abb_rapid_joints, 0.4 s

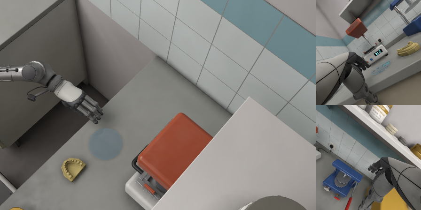R joints 117 44 -68 113 89 -96 94, 547 35 582, 0 0 -100, 100 0 0, 104, tips 9 -10 133, 25 112 135, 7 113 135, -11 113 131. L joints -33 13 45 111 91 -40 -61, 295 618 27, 62 9 -78, -77 -11 -63, 83, tips 10 -1 134, 25 -100 136, 6 -101 135, -11 -101 131. Torso joints 892. Camera 758 298 1389, -20 35 -91, 75 65 8
T_ROB_R: MoveAbsJ [117.0,43.9,-67.7,112.7,88.6,-96.1,94.4], vmax, fine, tool0;
T_ROB_R: g_MoveTo 103.7;
T_ROB_R: Set_thumb [8.8,-9.9,133.1];
T_ROB_R: Set_index [24.9,112.2,134.9];
T_ROB_R: Set_middle [6.5,112.7,135.3];
T_ROB_R: Set_ring [-11.4,113.1,131.4];
T_ROB_L: MoveAbsJ [-32.6,13.0,45.4,111.3,91.5,-40.5,-61.4], vmax, fine, tool0;
T_ROB_L: g_MoveTo 83.1;
T_ROB_L: Set_thumb [10.5,-1.3,134.1];
T_ROB_L: Set_index [24.6,-100.4,135.6];
T_ROB_L: Set_middle [6.3,-100.8,135.2];
T_ROB_L: Set_ring [-11.2,-101.2,131.1];
Set_torso [892.0];

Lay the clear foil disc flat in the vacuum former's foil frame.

T_ROB_R: MoveAbsJ [117.0,43.8,-67.7,112.7,88.6,-96.1,94.4], vmax, fine, tool0;
T_ROB_L: MoveAbsJ [-31.2,14.5,37.6,113.7,76.0,-40.6,-49.4], vmax, fine, tool0;
T_ROB_L: g_MoveTo 101.9;
T_ROB_L: Set_thumb [9.2,9.0,133.1];
T_ROB_L: Set_index [24.7,-110.3,135.2];
T_ROB_L: Set_middle [6.4,-111.8,135.3];
T_ROB_L: Set_ring [-11.2,-111.3,131.2];
